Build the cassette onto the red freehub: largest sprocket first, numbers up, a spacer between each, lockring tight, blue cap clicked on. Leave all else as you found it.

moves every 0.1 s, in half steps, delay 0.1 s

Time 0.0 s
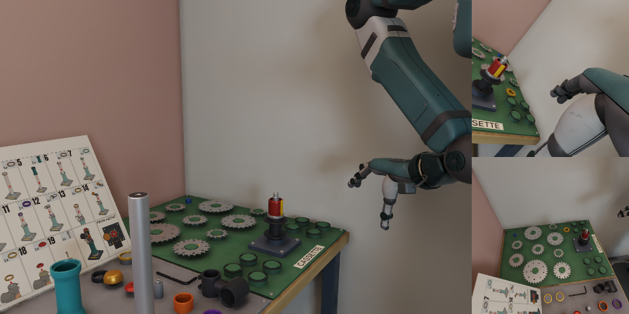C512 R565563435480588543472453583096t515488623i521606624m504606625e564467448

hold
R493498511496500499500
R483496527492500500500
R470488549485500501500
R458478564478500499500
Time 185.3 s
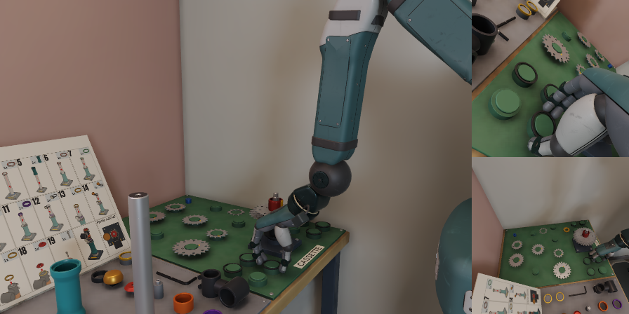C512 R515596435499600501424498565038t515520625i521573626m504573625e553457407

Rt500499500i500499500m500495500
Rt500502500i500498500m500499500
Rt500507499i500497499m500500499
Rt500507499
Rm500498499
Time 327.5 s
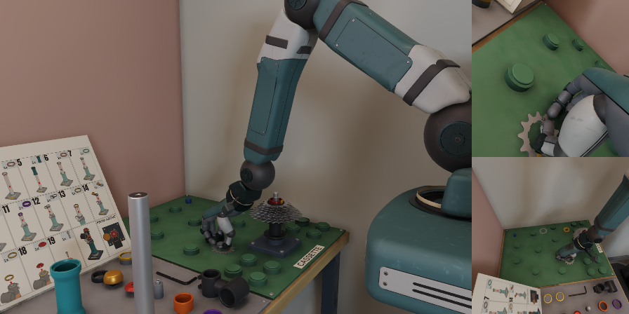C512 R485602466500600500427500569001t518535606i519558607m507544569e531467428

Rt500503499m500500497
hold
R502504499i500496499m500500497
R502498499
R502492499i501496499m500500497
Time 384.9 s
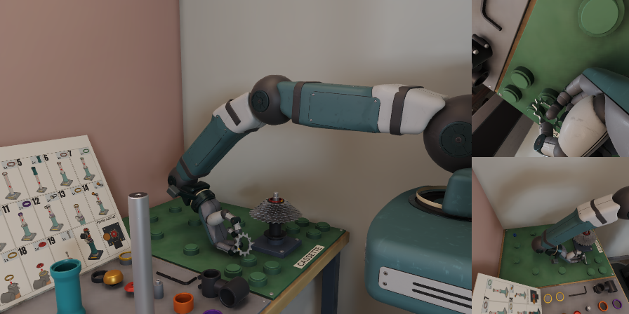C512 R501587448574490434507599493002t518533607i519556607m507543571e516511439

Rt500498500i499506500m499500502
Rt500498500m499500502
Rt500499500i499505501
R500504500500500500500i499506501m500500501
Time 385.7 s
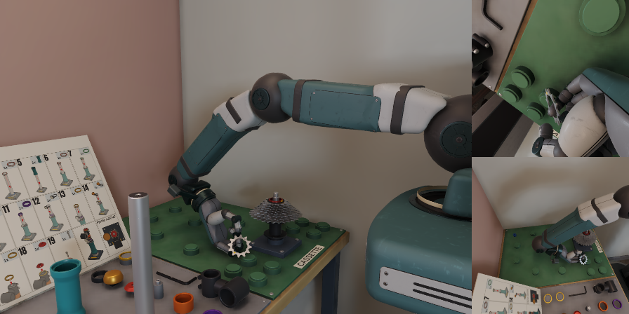C512 R501587448574491434507600494006t518531607i518560607m506543574e516510439

R495504505501500502500i499507501
R490502508505500505500
R488502509507500506500i499507501
R488502509508500508500i499506500
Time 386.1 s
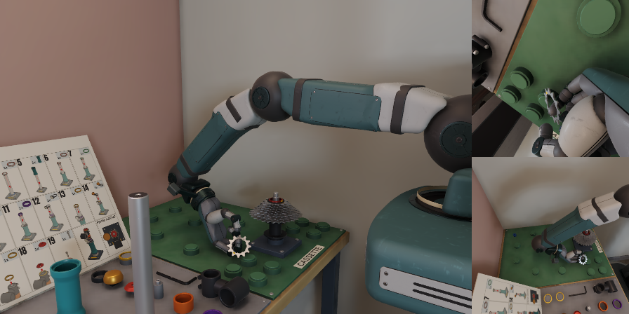C512 R499587449574495433503600497008t518531607i518563608m506543574e516509439

R488500509508500508500
R488498509508500508500
R487496511510500510500i500502500
R489492512513500515500
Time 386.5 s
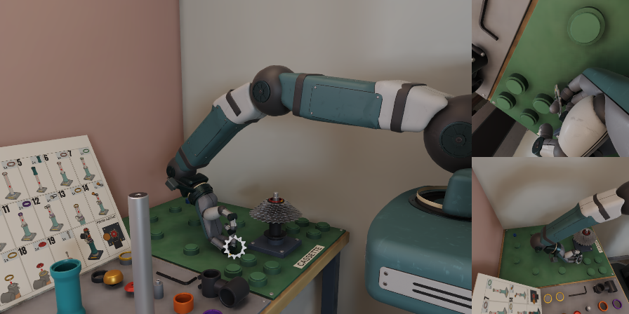C512 R497587451574503433498600502010t518531607i517567608m506543574e517505438

R489486512518500521500i500497500
R487482511521500523500t500501500i500496500
R488480509523500526500i500496500
R490478508524500528500
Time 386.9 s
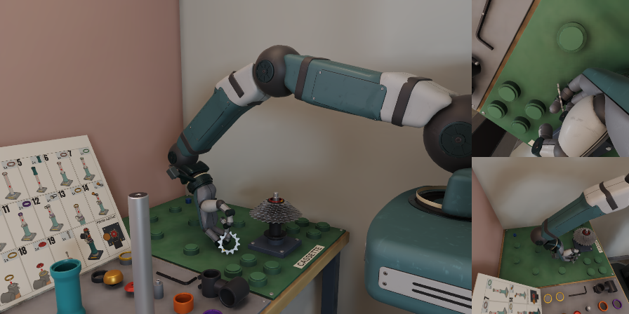C512 R494585453572523435483597516008t518531607i517565608m506543574e519492436

R492476506524500528500
R495474505524500528500
R498474501524500528500
R500474500524500528500
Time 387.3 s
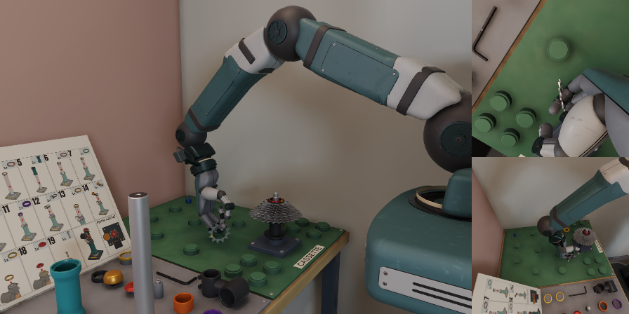C512 R493581455565549442464587533007t518531607i518564608m506543574e526474430

R500474500524500528500
R500476502525500526500
R500476502525500526500
R500476500524500528500
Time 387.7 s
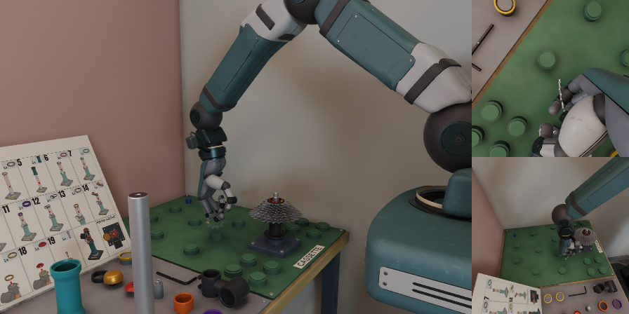C512 R492576455553570453447571547007t518531607i518564608m506543574e534461423

R500476498524500528500
R500478498523500526500
R500486500513500515500
R500494502505500505500
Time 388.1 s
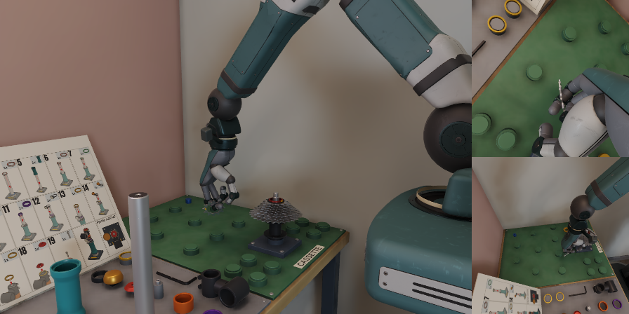C512 R492572456538586466436551557007t518531607i518564608m506543574e541452416

hold
hold
hold
hold
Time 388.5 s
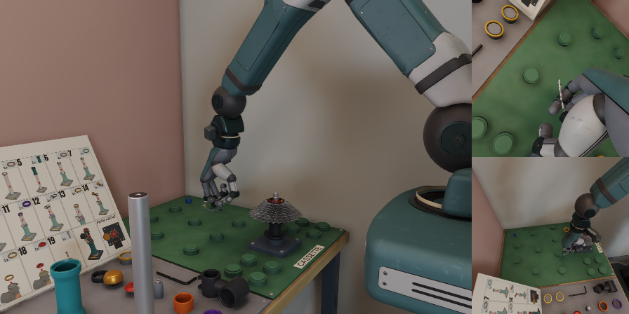C512 R492572456537587467435550558007t518531607i518564608m506543574e542452416

R487508511t500502500i501495500
R474516523
R469520530t500503500i501494500
R470518530t500503500i501494500
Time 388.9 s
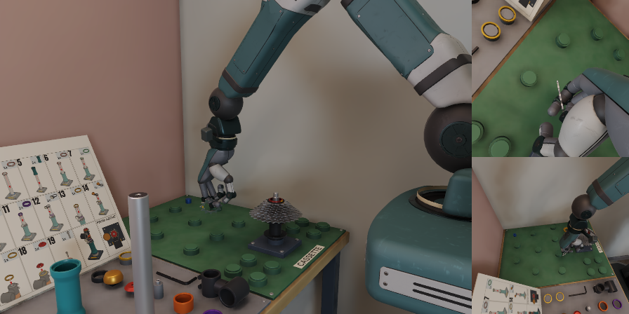C512 R488574459537587467435550558004t518533607i518560608m506543574e538456419

R471516528i500494500
R471516528t500502499i500494499
R469518528t500502500
R469518528t500503500
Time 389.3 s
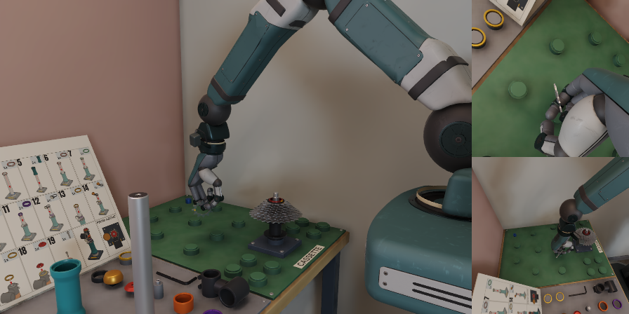C512 R482578465537587467436550558000t518536606i519553608m506543574e533462424

R471518528t500503500
R473516529501502502500t500504500i500499500
R476516523506502508500t500505500
R482516516511500513500t500500499
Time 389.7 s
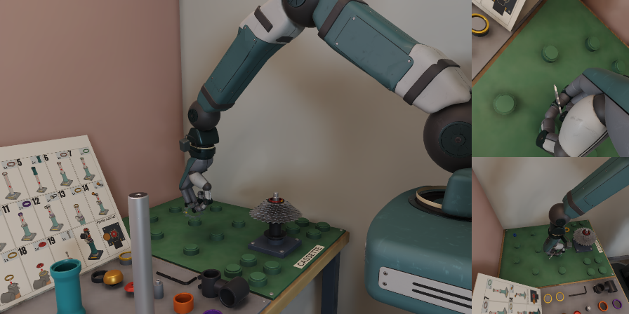C512 R475581471536587467436549559000t518539607i519552608m506543574e529468427

R492514508515500516500t500502498i500497498m500500499
R497510503516500518500i501496498m500500497
R500510500518500521500t501503499i501496498
R500512498519500523500t500502499m500500497
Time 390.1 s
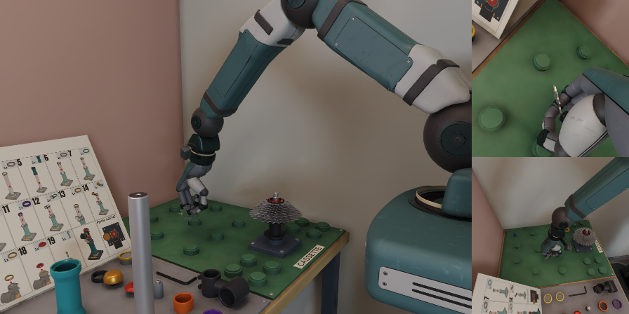C512 R473584474526594477430534563000t517540606i519551608m506543572e531465426

R500512498521500523500i500498499m500500497
R500512500519500523500
R502512500520500521500
R502512500519500523500
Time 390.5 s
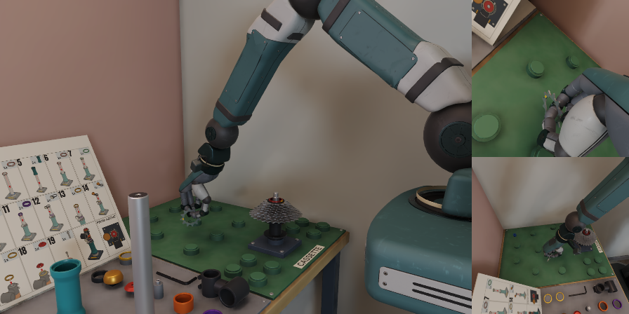C512 R473587474510599491427513567000t517540606i519551608m506543569e533463425

R500512498519500523500
R500512498520500521500
R500508500511500513500
R500504500505500505500
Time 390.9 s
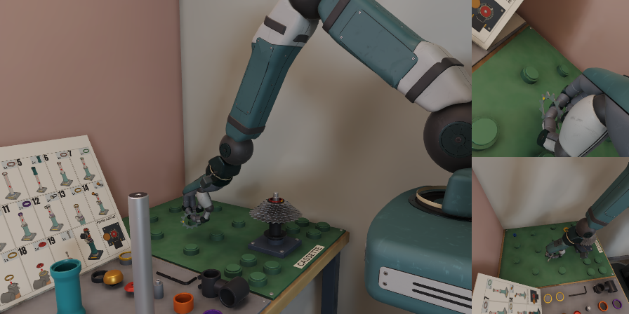C512 R472590474494600505426492567000t517540606i519551608m506543569e532464425

Rt501501499
hold
hold
Rt500502499i501499499
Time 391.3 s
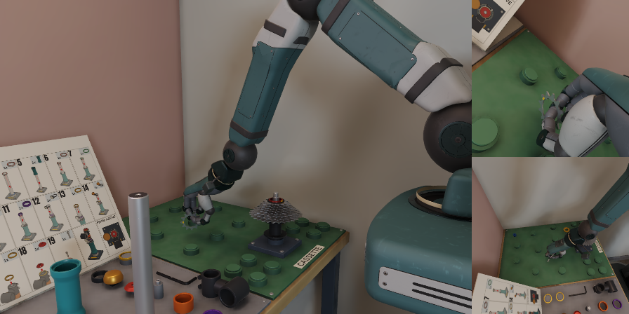C512 R472590474493600506426491567000t518539606i519551608m506543569e532464425

R500500500505500505500
R502500500515500516500
R502500499521500523500i500499499
R502500499525500526500
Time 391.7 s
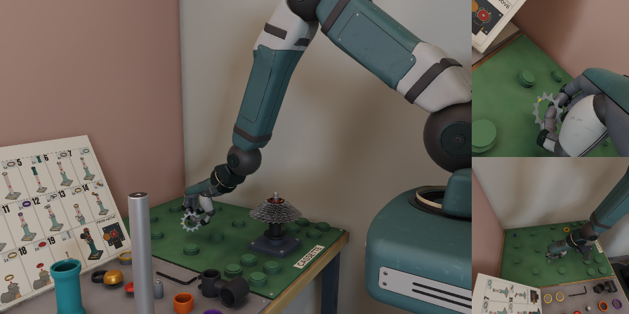C512 R472590475484598515428478565000t518540606i520551608m506543569e531465426

R500500498524500528500
R500502500524500528500
R500502500518500521500t500502499i500498499
R500502500510500510500t500504498i500496498m500501499
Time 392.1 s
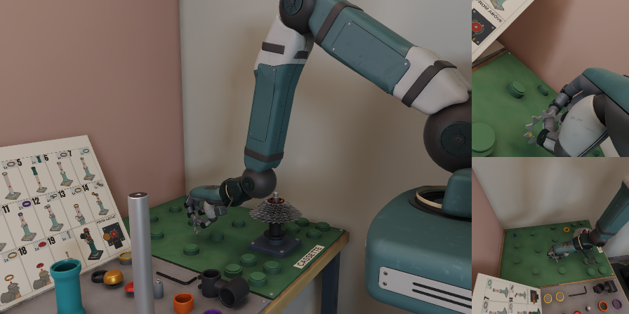C512 R471590475466589530434455560000t518540606i520551607m506543569e528471429

Rt501505498i501495498m500500497
hold
Rm500500497
Rt500506497
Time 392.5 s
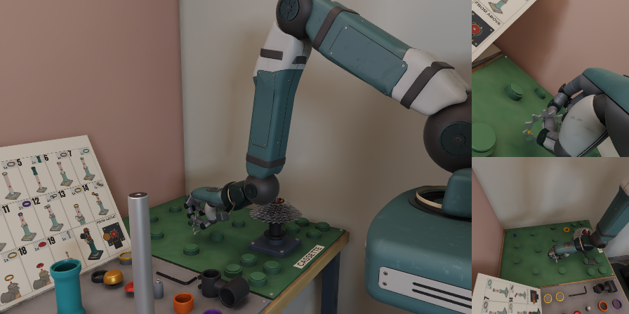C512 R471590475465588532435453559000t518541606i521550607m506544566e527471429

Rm500501498
R500502500495500495500m500501498
R500506500487500485500
R500508502480500479500
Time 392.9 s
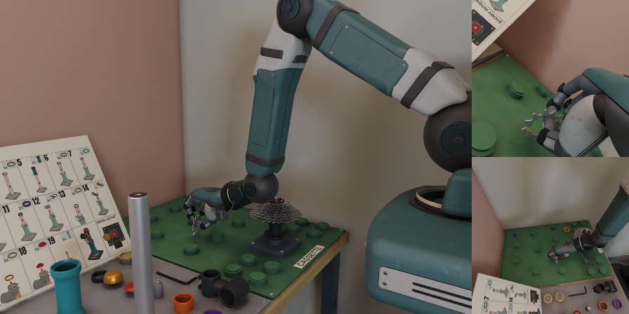C512 R471591475469591528432459561000t518541606i521550607m506545563e528470429

R498510501477500476500
R498508501479500477500
R497508503481500477500
R495508505484500482500
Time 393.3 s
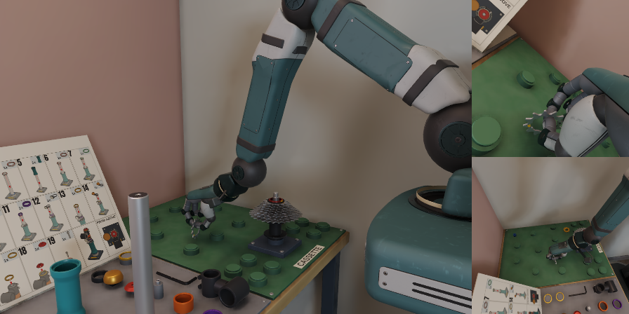C512 R472593475485598513427480566000t517541606i521550607m506545563e530467427

R492506506487500487500
R490506506490500490500
R490504506492500490500
R490504506494500492500
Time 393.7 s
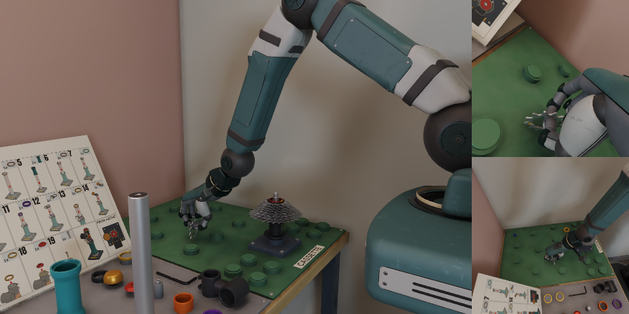C512 R470594476494600505426492567000t517541606i521550608m506545563e529468427

R490504506494500492500
R492504506494500492500
R492504506495500495500
R490504506497500495500
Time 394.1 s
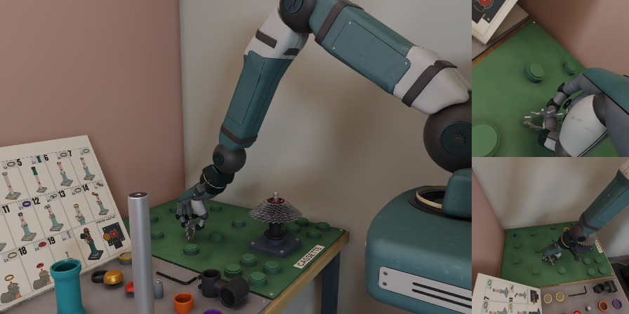C512 R468595477499600500426499567000t517541606i521550608m506545563e528469428

R490504506495498495500
R490504508495500495500
R492506506495500495500
R495504505
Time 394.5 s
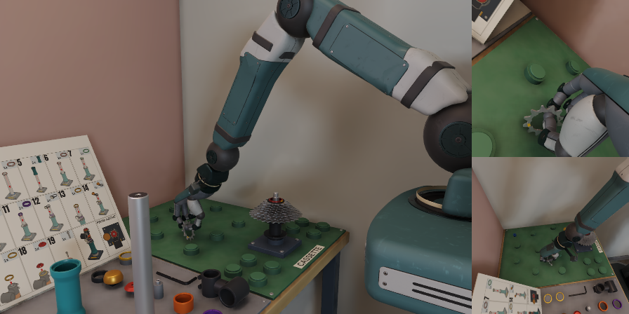C512 R467597478503600497426505567000t517541606i521550608m506545563e527471429

hold
Rt501504498i499497498m500501499
R500500500t501501499i499499499m500500501
Ri499500499m500499503
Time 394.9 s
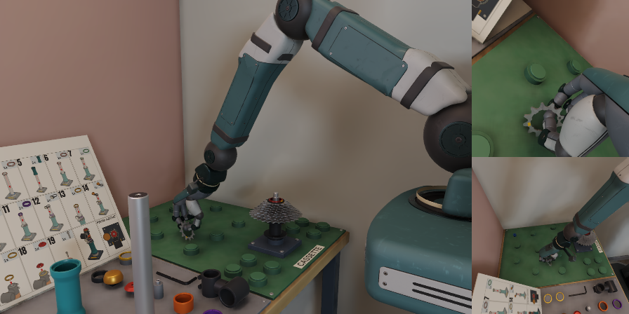C512 R466597478504600497426505567000t517540606i520551608m506545563e527472429

Rm500499504
Rm500499503
Rm500500502
Rm500500502
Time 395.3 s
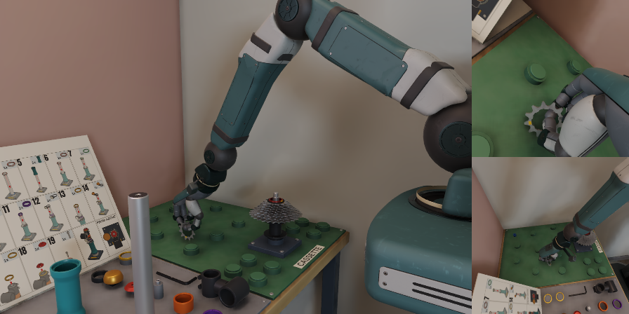C512 R466597478504600497426505567000t517540606i519552607m506544566e527472429

hold
Rt501501499
R498502501503500503500t500499500i500502500m500500502
R498502501506500508500t500493500i499508500m500500502
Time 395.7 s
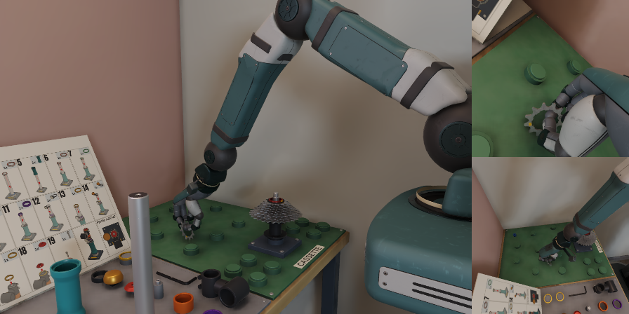C512 R466597479503600497426504567000t517540606i519552607m506544568e527472429

R498502501506500508500t500490502i499511501m500500502
R498502501506500508500t500492500i499510500m500500502
R496504501508500508500t500492501i499509500m500500502
R496504501508500508500t500492500i499508500m500500504
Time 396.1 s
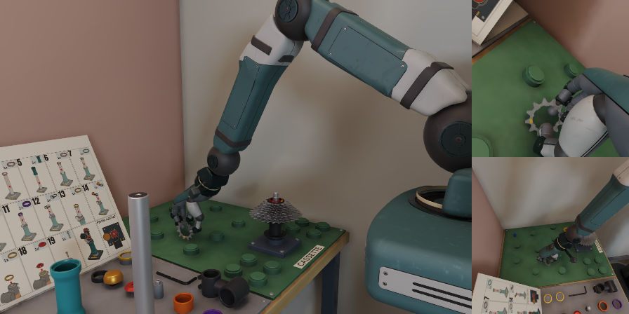C512 R465597479497600503426496567009t517530607i518564608m506544571e527472429

R497502503506500508500i499506500
R497502503506500508500t500492501i499507500
R498502501t499495500
R498504501t499494500i499507500
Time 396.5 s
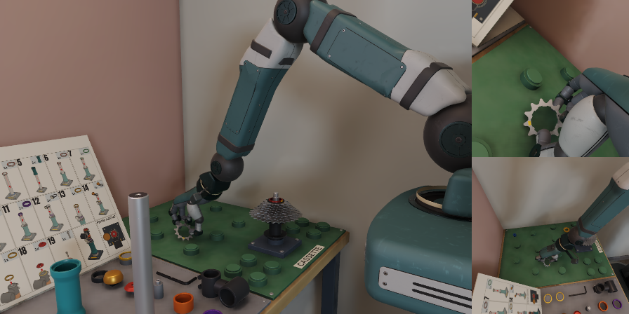C512 R464598480492599507426489566022t517521607i517573608m506544574e526473430

R495502503t499496499i499504500
R497502503t499496500i499503500
R498502501t500498500
R498502501
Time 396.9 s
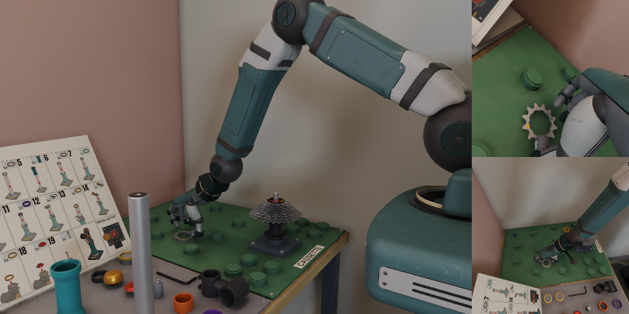C512 R464599480492599507426489566029t516517607i516577608m506544574e526474430

R495502503
hold
R498502501
hold
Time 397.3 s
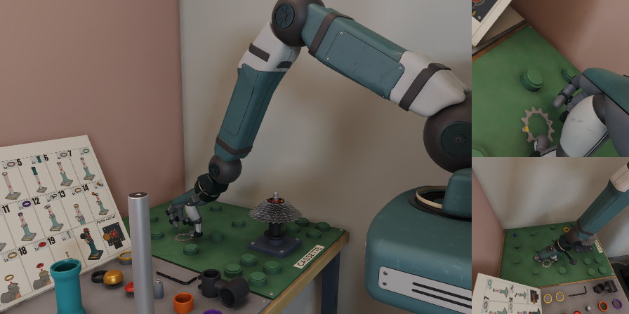C512 R463599481492599507426489566029t516517607i516577608m506544574e525475430

hold
R496500501497500497500t500501500i500497500
R491500504495500495500t501513499i501488500
R488500506494498492500
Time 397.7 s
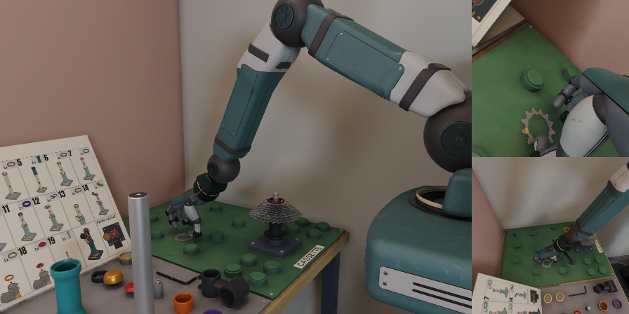C512 R462599481494600505426492566024t516519607i516573608m506544574e525475430

R488500507494498492500t500503499i500499499
R488500506494500492500t501505498i501496497m500500498
R488500506495500495500t501502500i501497500m500500501
R493498504497500497500t500498500i501494499m500500499
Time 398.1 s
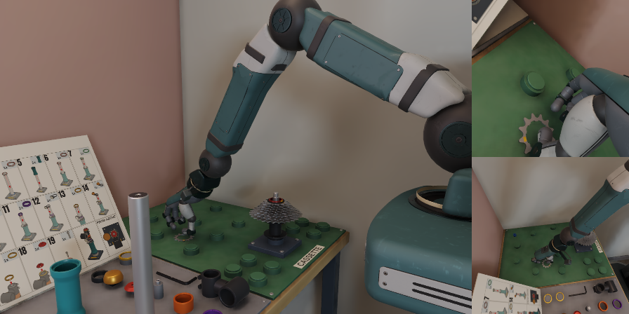C512 R460599482499600501425499566011t517529606i518566606m506544573e524477431

Rt500505498i502488497m500500498
Rt500500501i499500500m500500501
Rt500507498i500496499m500500499
R500506500t500499501i499505502m500500502
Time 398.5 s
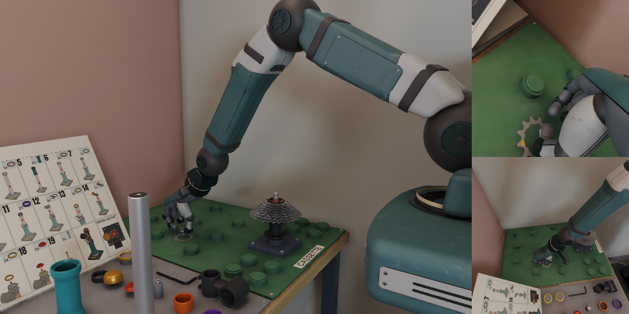C512 R459599482500600500425500566007t517531606i518561606m506544573e524477431

R500510500i499503502
R500510500
R500508500
R500508500
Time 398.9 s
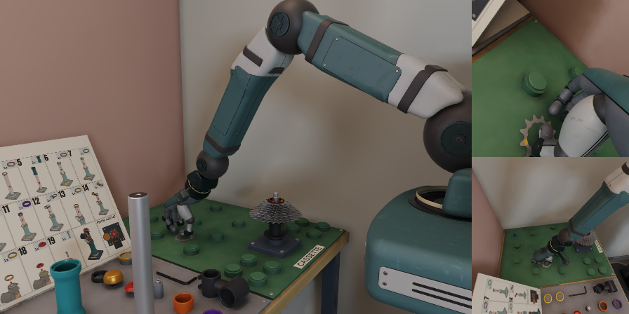C512 R459601482500600500425500566009t517530606i518564608m506544574e523478431

R500508500
R500508500
R500508500
R500508500
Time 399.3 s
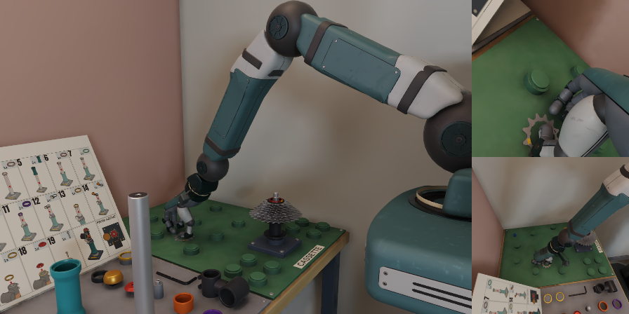C512 R459602482499600500425499566009t517530606i518563607m506544574e523479432

Ri500501501
hold
Ri500502501
hold
Rt500500501
Rt501505501i500497501
Ri500496501
Rt500504500
Rt500502500i500496500
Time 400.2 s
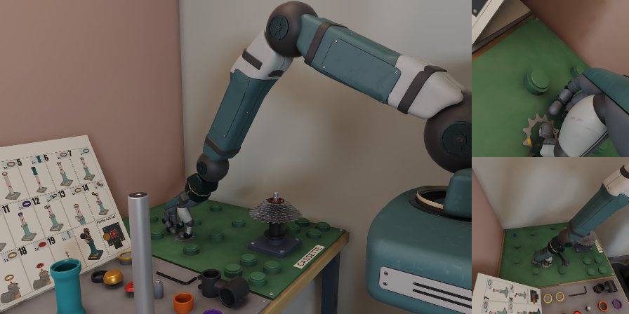C512 R459602482499600500425499566004t518534606i518560607m506544574e523479432

Rt500502500i501496500
hold
Rt500502500i500496501
Rt500502500i500496501
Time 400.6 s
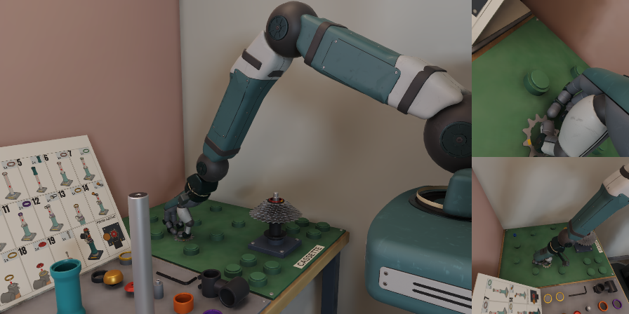C512 R459602482499600500425499566000t518536606i519557607m506544574e523479432

Rt500499500i499500500
Rt501503498i501498498m500500498
Rt501506496i501495496m500500497
Rt501507496i501494497m500500497
